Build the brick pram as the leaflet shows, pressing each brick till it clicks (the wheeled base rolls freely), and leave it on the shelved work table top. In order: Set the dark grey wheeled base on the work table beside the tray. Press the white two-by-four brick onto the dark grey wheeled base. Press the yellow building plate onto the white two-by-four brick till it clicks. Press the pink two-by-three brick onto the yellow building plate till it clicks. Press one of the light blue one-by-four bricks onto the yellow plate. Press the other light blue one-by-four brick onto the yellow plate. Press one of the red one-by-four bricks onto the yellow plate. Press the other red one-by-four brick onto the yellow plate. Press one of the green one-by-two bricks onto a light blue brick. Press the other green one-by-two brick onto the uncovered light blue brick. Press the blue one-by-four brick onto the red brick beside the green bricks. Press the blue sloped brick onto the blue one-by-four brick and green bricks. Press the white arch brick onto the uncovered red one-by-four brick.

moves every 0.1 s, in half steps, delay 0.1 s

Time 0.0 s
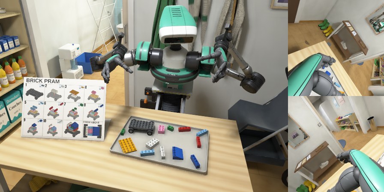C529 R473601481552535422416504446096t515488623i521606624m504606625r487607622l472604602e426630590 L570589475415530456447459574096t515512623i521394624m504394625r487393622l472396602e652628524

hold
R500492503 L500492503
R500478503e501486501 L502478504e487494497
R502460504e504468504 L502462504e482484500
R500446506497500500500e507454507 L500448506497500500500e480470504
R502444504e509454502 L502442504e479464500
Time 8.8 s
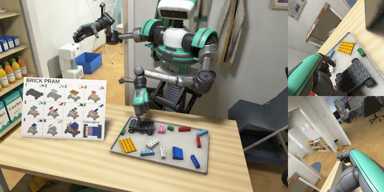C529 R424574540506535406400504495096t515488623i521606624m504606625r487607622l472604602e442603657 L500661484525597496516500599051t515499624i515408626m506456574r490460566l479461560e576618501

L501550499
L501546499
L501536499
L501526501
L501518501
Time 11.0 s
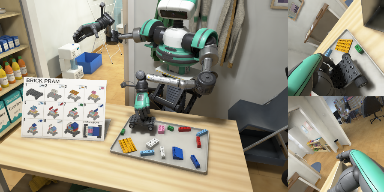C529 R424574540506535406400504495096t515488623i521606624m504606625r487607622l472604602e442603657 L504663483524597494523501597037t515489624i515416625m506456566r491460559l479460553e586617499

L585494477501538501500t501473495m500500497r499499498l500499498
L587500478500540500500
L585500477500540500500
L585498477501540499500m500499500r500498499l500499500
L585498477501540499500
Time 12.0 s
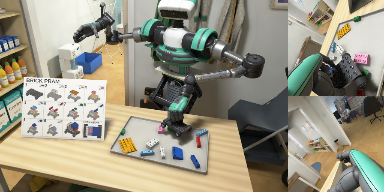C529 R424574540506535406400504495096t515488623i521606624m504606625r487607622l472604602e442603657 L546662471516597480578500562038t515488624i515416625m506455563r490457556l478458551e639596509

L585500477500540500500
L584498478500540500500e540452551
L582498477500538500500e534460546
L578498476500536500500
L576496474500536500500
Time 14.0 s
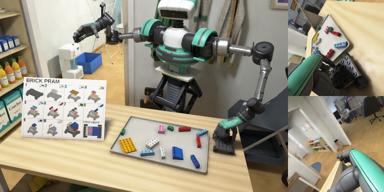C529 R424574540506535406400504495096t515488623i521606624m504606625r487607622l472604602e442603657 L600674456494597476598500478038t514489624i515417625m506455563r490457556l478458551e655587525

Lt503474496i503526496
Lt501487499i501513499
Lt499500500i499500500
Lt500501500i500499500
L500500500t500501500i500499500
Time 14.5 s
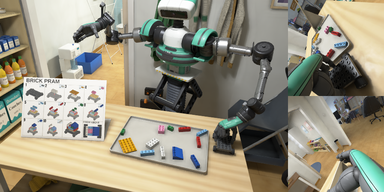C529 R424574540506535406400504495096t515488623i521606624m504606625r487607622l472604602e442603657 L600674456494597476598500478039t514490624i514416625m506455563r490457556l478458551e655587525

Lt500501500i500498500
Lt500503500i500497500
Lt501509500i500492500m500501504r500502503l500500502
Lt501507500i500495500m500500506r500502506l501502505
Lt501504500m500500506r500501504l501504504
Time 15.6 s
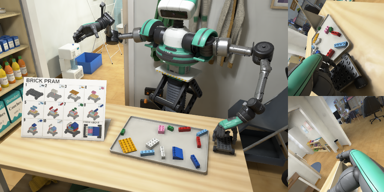C529 R424574540506535406400504495096t515488623i521606624m504606625r487607622l472604602e442603657 L600674456494597476598500478052t514499624i515408626m506456574r490459563l478461559e655587525

L500486500r500500502
L500470500
L499454501r500500501l500500501
L483452501503494500500
L456458498504484501500
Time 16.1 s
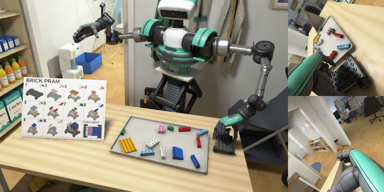C529 R424574540506535406400504495096t515488623i521606624m504606625r487607622l472604602e442603657 L600668456494597476598500478052t514499624i515408626m506456574r490459565l478461559e656585527

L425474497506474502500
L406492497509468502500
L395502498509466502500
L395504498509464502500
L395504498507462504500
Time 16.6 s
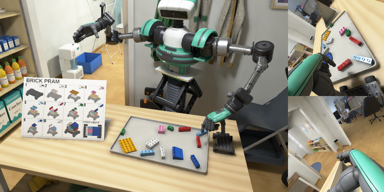C529 R424574540506535406400504495096t515488623i521606624m504606625r487607622l472604602e442603657 L578663455499598481600502503052t514499624i515408626m506456574r490459566l478461560e651586521

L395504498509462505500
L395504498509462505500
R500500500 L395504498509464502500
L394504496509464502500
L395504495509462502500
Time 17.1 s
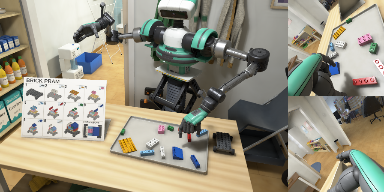C529 R424574540506535406400504495096t515488623i521606624m504606625r487607622l472604602e442603657 L551665454501599489594503535052t514499624i515408626m506456574r490459566l478461560e640595509

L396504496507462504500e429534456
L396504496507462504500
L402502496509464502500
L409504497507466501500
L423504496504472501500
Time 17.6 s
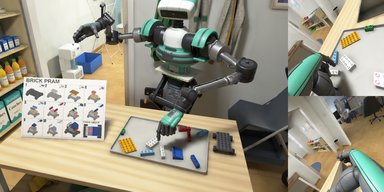C529 R424574540506535406400504495096t515488623i521606624m504606625r487607622l472604602e442603657 L525666453501600497577501563052t514499624i515408626m506456574r490459566l478461560e619604499

L440508498504478501500
L463510499503486503500
L484514500
L497514500500498500500
hold
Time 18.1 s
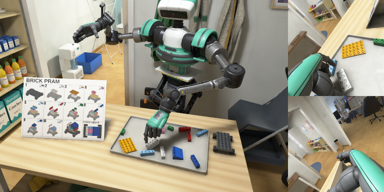C529 R424574540506535406400504495096t515488623i521606624m504606625r487607622l472604602e442603657 L514669453500600500568500574052t515499624i515408626m506456574r490459566l478461560e610608497

hold
hold
L500506500t501499500i500501500
L501514499i499500500
L501522499i499500500
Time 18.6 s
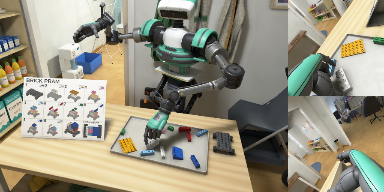C529 R424574540506535406400504495096t515488623i521606624m504606625r487607622l472604602e442603657 L514670453500600500568500574051t515499624i515408626m506456574r490459566l478461560e610608497

L500526500i500499500
L500526500i501500500
L500520500
hold
hold
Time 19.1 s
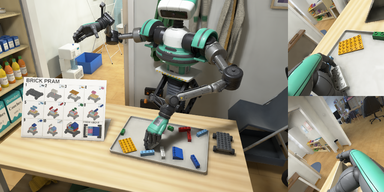C529 R424574540506535406400504495096t515488623i521606624m504606625r487607622l472604602e442603657 L514676452500600500568500574051t515498624i515408626m506456574r490459566l478461560e609610497

hold
L501500501
Lt500498500i500502500
Lt500492500i500508500
Lt500488500i500512500
Lt500498500i500502500
Lt500487499i500512499m500500498r500500499l501500498
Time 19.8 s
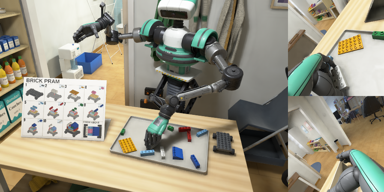C529 R424574540506535406400504495096t515488623i521606624m504606625r487607622l472604602e442603657 L514676453500600500568500574041t515492625i515415626m506456574r490459566l478461560e609610497

Lt501474497i502525497m500500497r500500497
L500498500t502466493i503534493m500500497l501500497
L500490500m500500497r500500497
L500480500t503464492i504535492m500500497r500500497l501500497
L500464500m500500497r500500497
L507454501500498500500m500500497r500500497l500500498
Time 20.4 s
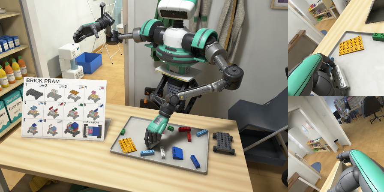C529 R424574540506535406400504495096t515488623i521606624m504606625r487607622l472604602e442603657 L514673453500600500568500574037t515489625i517417626m506456569r490460561l479461555e610609497

L534452501500494500500t503466492i501535492m500500497r500500497l500500498
L562462502500490500500t504467493i501534493m500500497l500500498e559466509
L587476502500486500500t504468493i502532493m500500497r500499498l500499498
L598488501500484500500t503470494i503531494
L603496501501482499500t502471494i502530494m500499498l500499499
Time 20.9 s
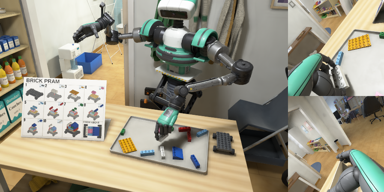C529 R424574540506535406400504495096t515488623i521606624m504606625r487607622l472604602e442603657 L530664453500600499560501580037t516489625i516417626m506456564r491459557l479460552e624602501

L602496502501482499500t502472495i501529495r499499499l500499499
L602496502500482500500
L602496502500484500500t502472495i502528495r499499499l500499499
L605496502501484499500t502473495r500498499
L604496504503484500500i503527495
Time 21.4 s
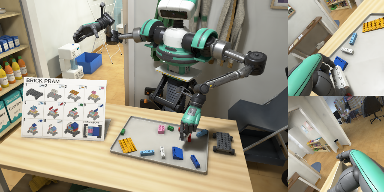C529 R424574540506535406400504495096t515488623i521606624m504606625r487607622l472604602e442603657 L554663454500600499548501588038t516489625i514417625m506455563r490458556l478458551e640595509

L602496502503482500500
L602498502500482500500
L602498502500482500500
L602496502501484499500e537466557
L598496501501484499500t500473495
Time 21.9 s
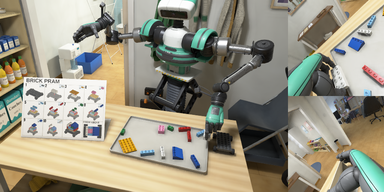C529 R424574540506535406400504495096t515488623i521606624m504606625r487607622l472604602e442604657 L584662455500600500533500595038t516489624i515417625m506455563r490457556l478458551e655582526

L589498499500486500500
L569506500500488500500
L550516501501492499500
L526520501
L508518499500498500500
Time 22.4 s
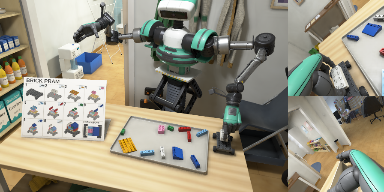C529 R424574540506535406400504495096t515488623i521606624m504606625r487607622l472604602e442604657 L600665455500600500524500597038t515489624i515417625m506455563r490457556l478458551e658577533

L500512500
hold
hold
hold
L500502500
L500506500
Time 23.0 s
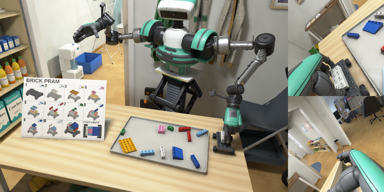C529 R424574540506535406400504495096t515488623i521606624m504606625r487607622l472604602e442604657 L600666455500600500523500597038t515489624i515417625m506455563r490457556l478458551e658578533

L500508500
L500508500
L500508500499500501500
L500508500
hold
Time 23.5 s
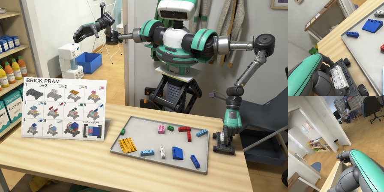C529 R424574540506535406400504495096t515488623i521606624m504606625r487607622l472604602e442604657 L600668455499600499524501597038t515489624i515417625m506455563r490457556l478458551e658578532

hold
hold
hold
hold
hold
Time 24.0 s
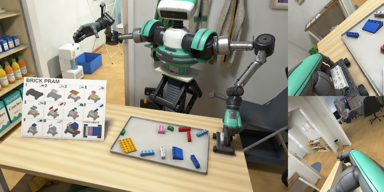C529 R424574540506535406400504495096t515488623i521606624m504606625r487607622l472604602e442604657 L600668455499600499524501597038t515489624i515417625m506455563r490457556l478458551e658578532

Lt501479497i502521497
Lt500493500i501507500
Lt500501500i500499500
L501502501t500501500i500499500
Lt500501500i500498500
Lt500502500i500498500
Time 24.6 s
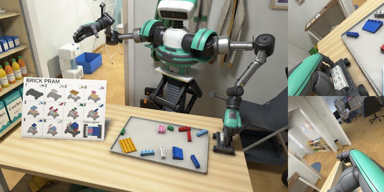C529 R424574540506535406400504495096t515488623i521606624m504606625r487607622l472604602e442604657 L600669455499600499524501597041t515491624i515415625m506455563r490457556l478458551e658579532

Lt500505500i500496500m500500502r500501501l500501501
Lt500504500m500501506r500501502
Lt500501500i500499500r500502506l501502505
Lm500500506r500501504l501501504
L499498501m500500506r500501507l501502504
